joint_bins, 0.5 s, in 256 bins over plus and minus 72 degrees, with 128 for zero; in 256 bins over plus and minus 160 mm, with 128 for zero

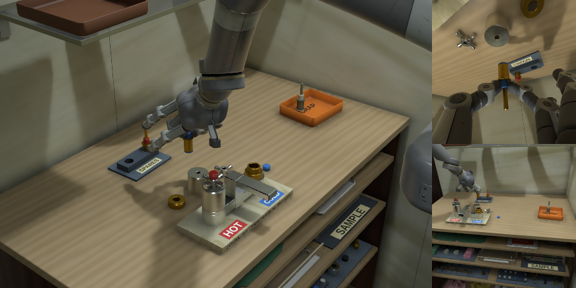R joints -34 62 -38 104 -28 -11 1, 735 -41 151, 55 -28 -79, 53 84 8, 8, tips 0 -16 175, 30 95 176, 0 16 177, -30 95 176. Torso joints 908. Camera -88 923 860, 53 -68 -51, -79 -61 0

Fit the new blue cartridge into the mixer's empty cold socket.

106 128 114 157 151 125 139 0 128 128 128 128 128 128 128 128 128 128 128 128 128
